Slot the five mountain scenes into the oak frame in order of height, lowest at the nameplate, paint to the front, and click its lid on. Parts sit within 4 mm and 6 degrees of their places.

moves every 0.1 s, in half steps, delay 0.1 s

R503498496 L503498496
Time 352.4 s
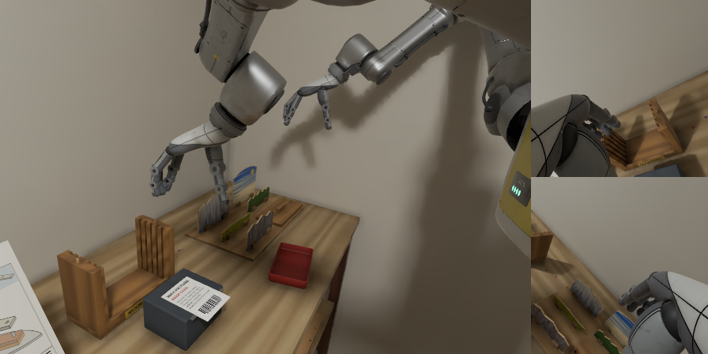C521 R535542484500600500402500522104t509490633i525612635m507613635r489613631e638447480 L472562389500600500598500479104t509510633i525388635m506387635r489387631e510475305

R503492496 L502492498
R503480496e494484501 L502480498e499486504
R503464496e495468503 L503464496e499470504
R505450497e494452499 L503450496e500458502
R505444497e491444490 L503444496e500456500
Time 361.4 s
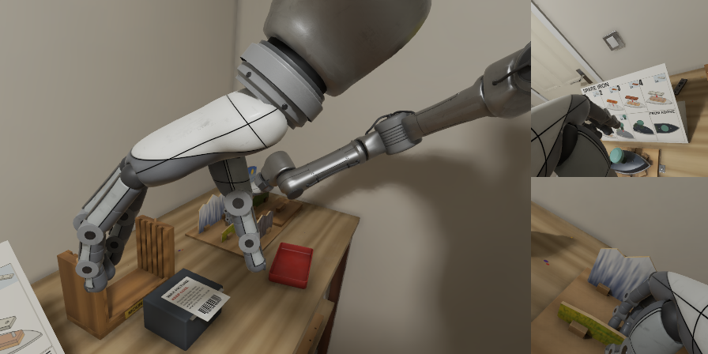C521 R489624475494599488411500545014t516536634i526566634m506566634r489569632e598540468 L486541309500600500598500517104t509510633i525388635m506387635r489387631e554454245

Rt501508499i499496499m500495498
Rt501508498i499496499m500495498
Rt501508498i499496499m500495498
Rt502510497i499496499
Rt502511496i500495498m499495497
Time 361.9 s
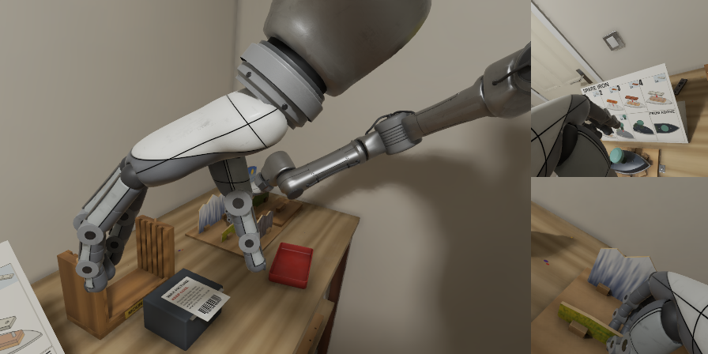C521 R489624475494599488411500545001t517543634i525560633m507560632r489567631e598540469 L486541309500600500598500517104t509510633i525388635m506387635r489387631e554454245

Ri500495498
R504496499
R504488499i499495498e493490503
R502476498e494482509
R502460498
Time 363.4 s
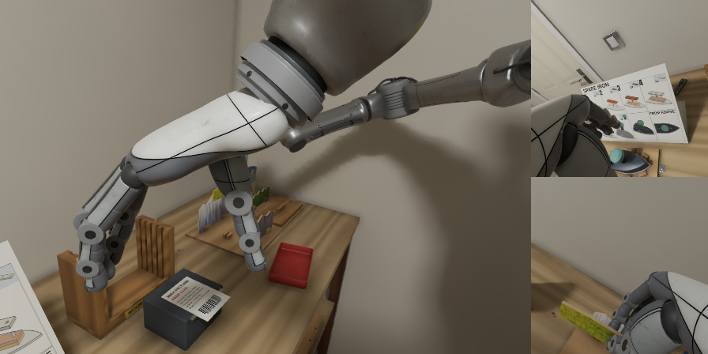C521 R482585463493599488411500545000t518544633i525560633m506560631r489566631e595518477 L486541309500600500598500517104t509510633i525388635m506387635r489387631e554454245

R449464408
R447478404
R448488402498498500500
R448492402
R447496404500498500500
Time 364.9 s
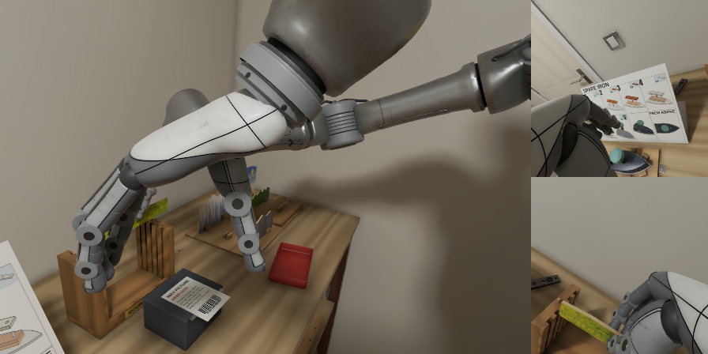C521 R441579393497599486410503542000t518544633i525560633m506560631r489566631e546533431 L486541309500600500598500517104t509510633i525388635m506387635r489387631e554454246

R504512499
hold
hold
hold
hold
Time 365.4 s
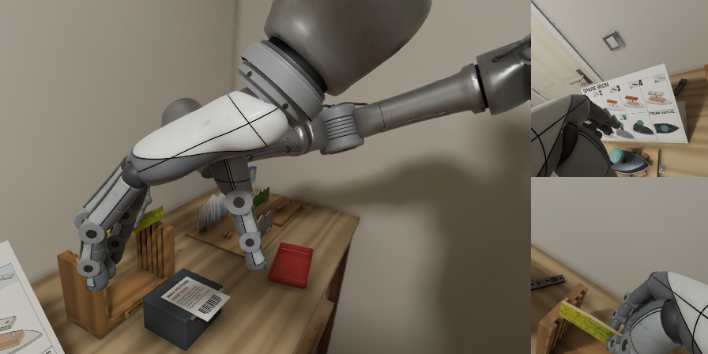C521 R441582391497599486409503542000t518544633i525560633m506560631r489566631e546534429 L486541309500600500598500517104t509510633i525388635m506387635r489387631e554454246

R502500498500502500500
R502502498
R502504498498502498500
R503506496
R503508496498502498500
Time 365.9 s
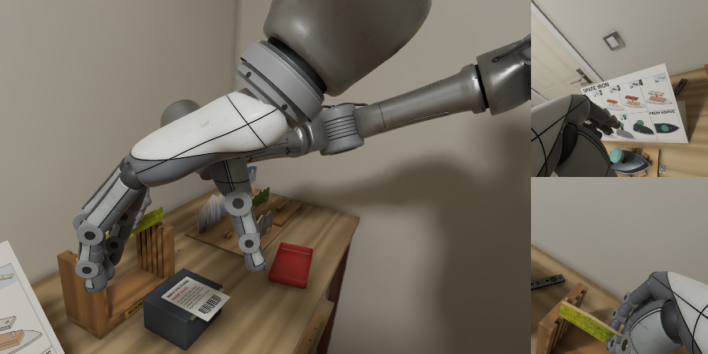C521 R440583391497599486410504543000t518544633i525560633m506560631r489566631e546534429 L486541309500600500598500517104t509510633i525388635m506387635r489387631e554454246

R504510499
R504508499498502500500
R502508498498500500500
R502508498
R502510498500500500500
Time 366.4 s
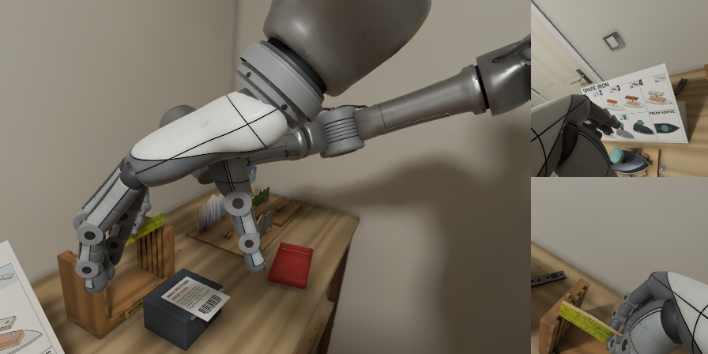C521 R440586391499599484410506544000t518544633i525560633m506560631r489566631e546536427 L486541309500600500598500517104t509510633i525388635m506387635r489387631e554454246

R504510499
R504508499
R504508499
R504508499
R502506498
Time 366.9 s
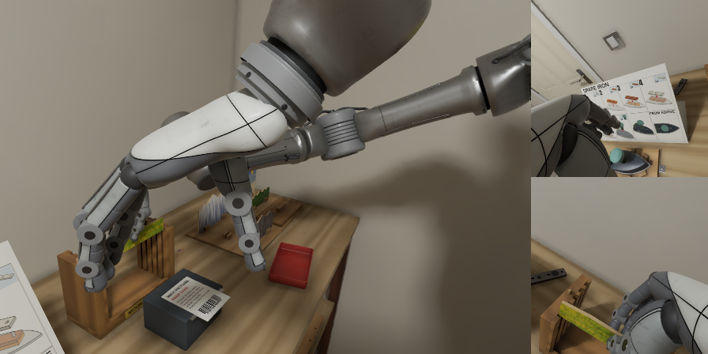C521 R440589391499599484410506544000t518544633i525560633m506560631r489566631e546537427 L486541309500600500598500517104t509510633i525388635m506387635r489387631e554454246

R502504498
hold
hold
hold
R504506499
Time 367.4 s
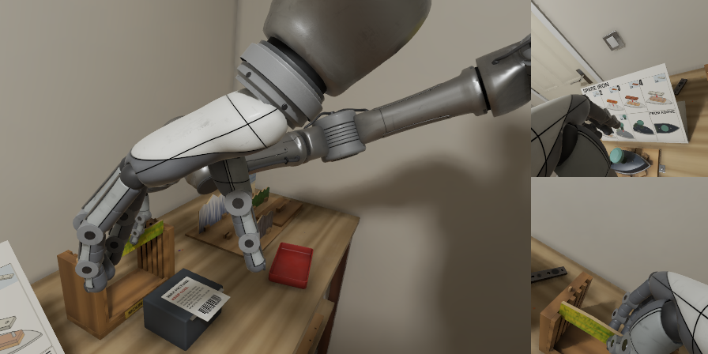C521 R440590391499599484410506544000t518544633i525560633m506560631r489566631e546537426 L486541309500600500598500517104t509510633i525388635m506387635r489387631e554454246

R504518499
R502536498
R502548498
R502558498e496516473
R505562497
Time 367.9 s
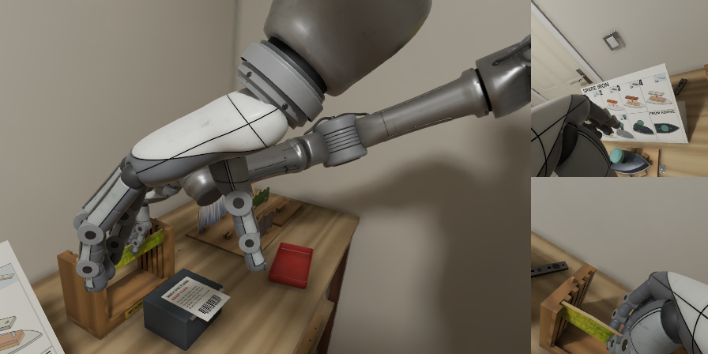C521 R440598391499599484410506544000t518544633i525560633m506560631r489566631e547540424 L486541309500600500598500517104t509510633i525388635m506387635r489387631e554454246

R504562499502502500500
R504562499
R504560499
R504554499
R504542499
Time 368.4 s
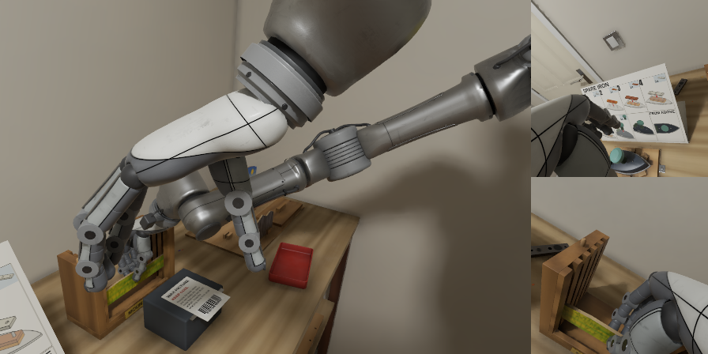C521 R440615391499599484410506544000t518544633i525560633m506560631r489566631e547545417 L486541309500600500598500517104t509510633i525388635m506387635r489387631e554454246

R504528499
R504516499
R504508499
R504502499
hold
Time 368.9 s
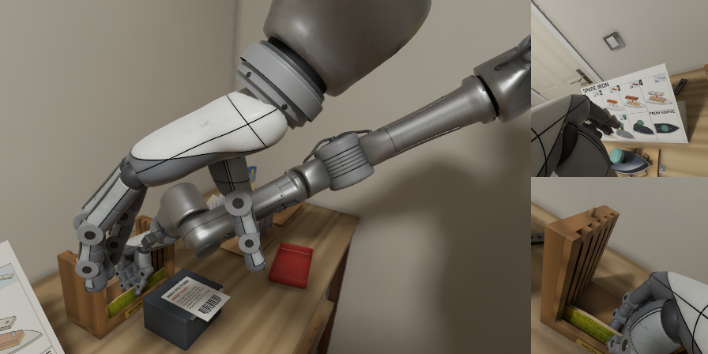C521 R440623391499599485410506544000t518544633i525560633m506560631r489566631e548548412 L486541309500600500598500517104t509510633i525388635m506387635r489387631e554454246

hold
Rt501505498i500498499m500498499
Rt500499500i500499500m500499500
Ri500501500m500501500r500501500
hold
Rt500500499i500502500m500502500r500502500
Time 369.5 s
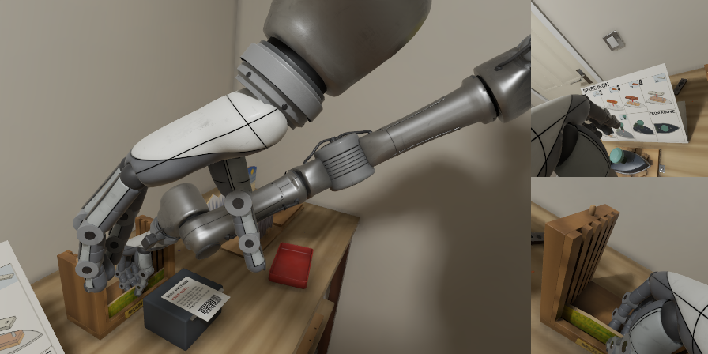C521 R440623391499599485411506544002t517542634i525561633m506560631r489567631e548548412 L486541309500600500598500517104t509510633i525388635m506387635r489387631e554454246

R502496498t500499500r500502500
Rr500501500
Rr500499500
Rt500498500m500501500
Rt499495500i500502501m500503502
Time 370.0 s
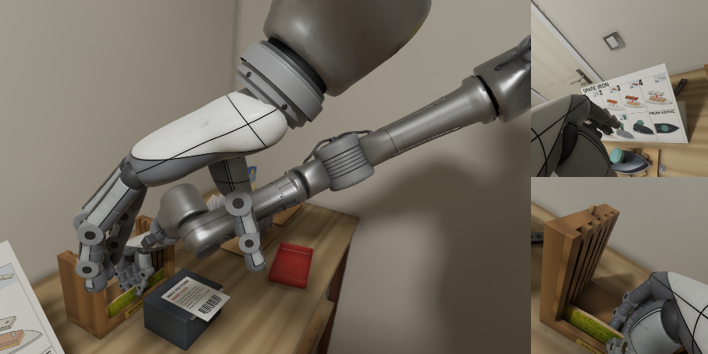C521 R440623391499599485411506544005t517541633i526562633m506562631r489568631e547548412 L486541309500600500598500517104t509510633i525388635m506387635r489387631e554454246

Rt499495501i499503502m501503503
Rt499496501
Ri500502501m500502502
R506496499t500499500m500501501
hold
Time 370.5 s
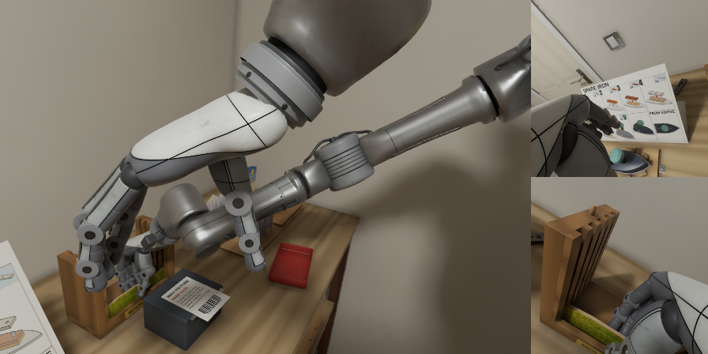C521 R440623391499599485411506544014t516535634i525566635m506566635r489567631e547548412 L486541309500600500598500517104t509510633i525388635m506387635r489387631e554454246

hold
hold
R504486499t499496500i500504500m500504500r500503500
R504472499t499495500i500505500m500505500r500505500
R504448499r500504500
R504428499e491474531
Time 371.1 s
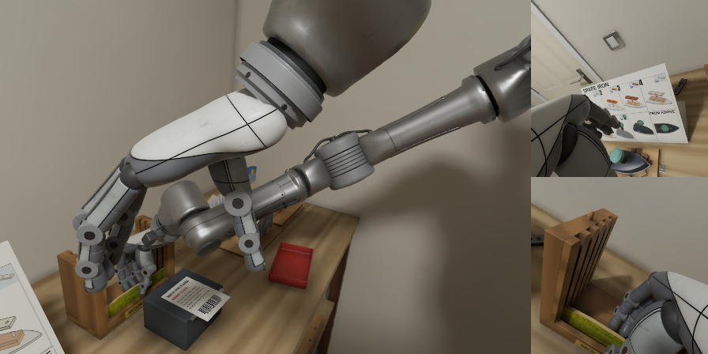C521 R441619391499599485411506544023t515531634i525570635m506570635r489571631e548547416 L486541309500600500598500517104t509510633i525388635m506387635r489387631e554454246

R506404503
R509392510
R513386518
R517388529
R525396545e504454560
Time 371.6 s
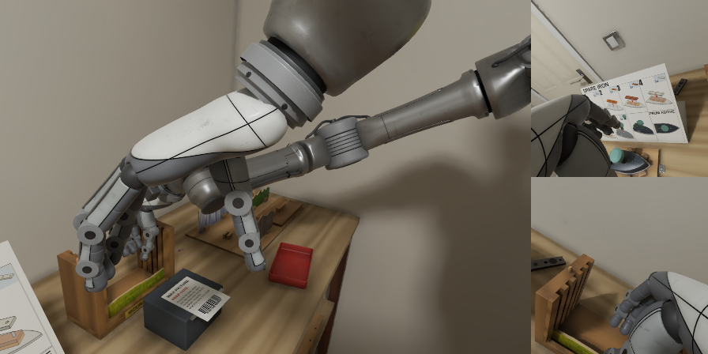C521 R442597393498599485411505545025t515530634i525571635m506571635r489572631e548540427 L486541309500600500598500517104t509510633i525388635m506387635r489387631e554454246

R531404558
R538420573502500498500
R544436585
R549456594
R550472598502500498500
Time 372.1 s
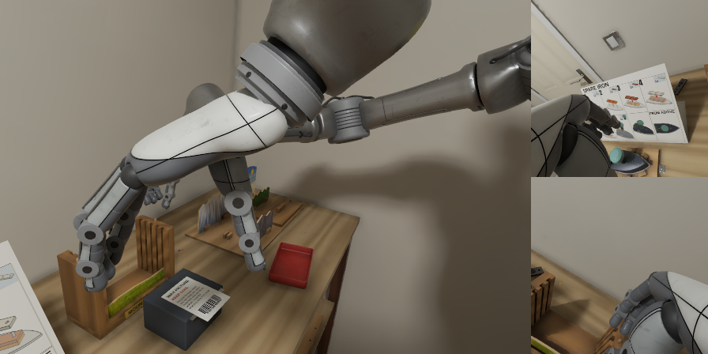C521 R450575410498599486411505545025t515530634i525571635m506571635r489572631e555530446 L486541309500600500598500517104t509510633i525388635m506387635r489387631e554454245

R552486602
R554496602e556472562
R554504602502500500500e561472559
R552510600e560476551
R552512600502500500500e557476544
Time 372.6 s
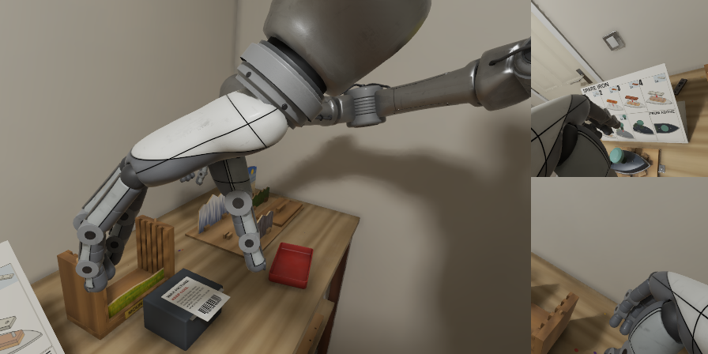C521 R463573436498599487411504545025t515530634i525571635m506571635r489572631e571523464 L486541309500600500598500517104t509510633i525388635m506387635r489387631e554454245

R552514600e560470543
R552514600502500500500e554470538
R552512600504500501500
R554512600
R554512600
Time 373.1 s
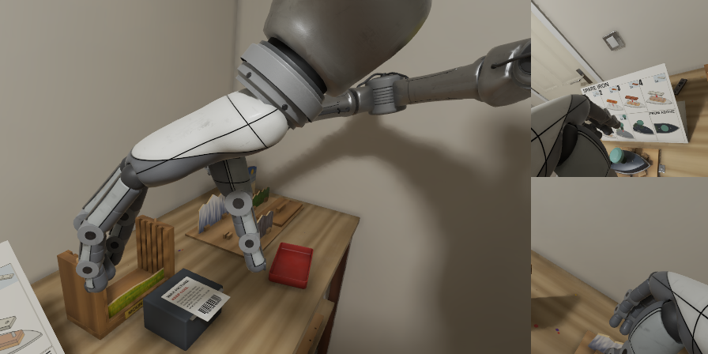C521 R475577463498599489411503545025t515530634i525571635m506571635r489572631e587515476 L486541309500600500598500517104t509510633i525388635m506387635r489387631e554454245

R554514600502500500500
R552514600
R552512600504502501500
R552512600
R552514598
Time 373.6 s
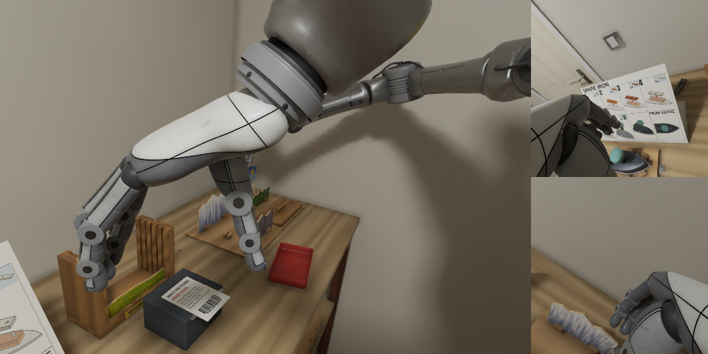C521 R488581490497600491411502545025t515530634i525571635m506571635r489572631e600507481 L486541309500600500598500517104t509510633i525388635m506387635r489387631e554454245

R552512600502500500500
R554512600504500501500
R553512596
R545520581
R534524563
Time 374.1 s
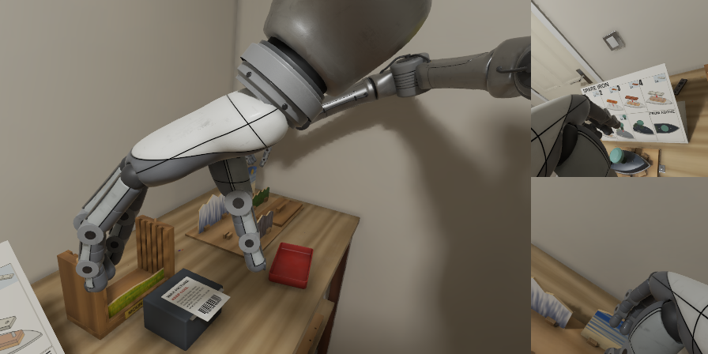C521 R501585516497600493411501545025t515530634i525571635m506571635r489572631e605502483 L486541309500600500598500517104t509510633i525388635m506387635r489387631e554454245

R520526536
R510522512
R504512501
hold
R503496496502500500500
